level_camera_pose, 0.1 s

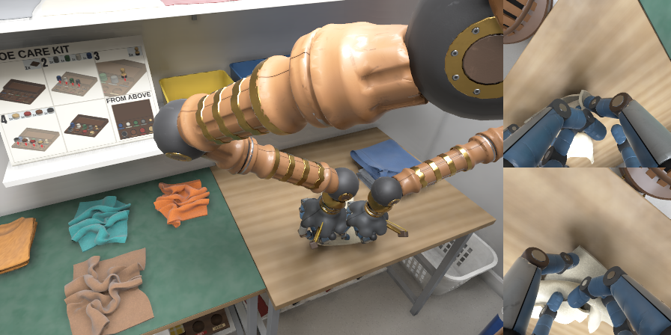R 367 892 718, -4 97 24, -98 1 -18, 40, tips 0 -30 179, -21 0 142, 0 30 179, -72 0 179. L 198 805 646, -9 97 23, -94 0 -34, 2, tips 0 7 176, -21 0 142, -1 -14 177, -72 0 179. Base. Camera 920, 0 64 77, 100 -1 0
R592723429496597524402501482040t500500500i500500500m500500500r500500500 L550701412491597523406500466002t500500500i500500500m500500500r500500500 B500500500

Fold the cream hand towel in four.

R592723430496597524402501482041i500500501 L550701412491597522406499466000t500488492m501513493
